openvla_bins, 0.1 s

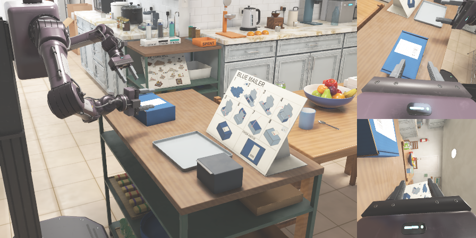R -115 -87 1600, 81 -16 57, 6 -94 -34, 60. L -232 -193 1823, 50 84 -20, -70 27 -66, 60. Base. Camera 1545, -1 -93 -38

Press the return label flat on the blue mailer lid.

done
